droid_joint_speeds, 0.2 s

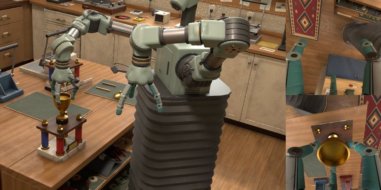R joints 103 19 -110 86 -103 91 -152, 543 -82 276, 0 0 -100, 99 14 0, 74, tips 0 -45 146, 39 23 147, -39 22 146. L joints -2 130 12 122 -78 90 -84, 327 365 455, 0 0 -100, 0 -100 0, 142, tips 0 82 147, 71 -41 147, -71 -41 147. Torso joints 457. Base. Camera 665 1471 1019, -28 -87 -41, -96 27 9

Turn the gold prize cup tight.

[-0.06, 0.00, 0.08, -0.01, -0.09, 0.08, 1.47, 0.58, 0.000, 0.000, 0.000, 0.000, 0.000, 0.000, 0.000, 0.000, 0.000, 0.00, 0.00, 0.00, 0.00, 0.00, 0.00, 0.00, 0.00, 0.000, 0.000, 0.000, 0.000, 0.000, 0.000, 0.000, 0.000, 0.000, 0.000, 0.000, 0.000, 0.00]
